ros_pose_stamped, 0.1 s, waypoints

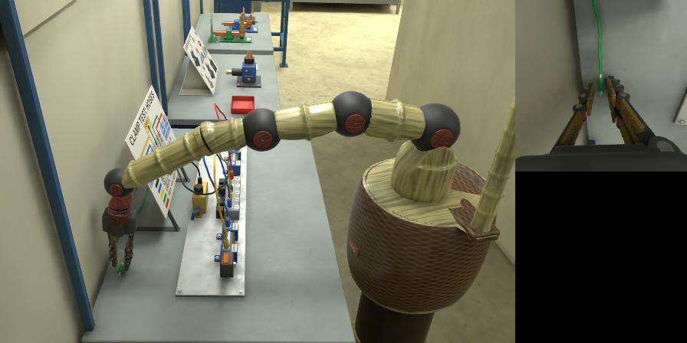R 877 -170 893, 12 2 -99, -97 20 -11, 24. Base. Camera 750 916 1880, -22 -81 -54, -97 24 3
pose: {position: {x: 0.8765, y: -0.1701, z: 0.8932}, orientation: {x: -0.630, y: 0.774, z: -0.030, w: 0.051}}
gripper: {position: 0.0243}
base: {forward: 0.0000, left: 0.0000, turn_left: 0.000}

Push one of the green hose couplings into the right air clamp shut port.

pose: {position: {x: 0.8765, y: -0.1784, z: 0.8712}, orientation: {x: -0.632, y: 0.773, z: -0.034, w: 0.049}}
base: {forward: 0.0004, left: 0.0004, turn_left: 0.001}
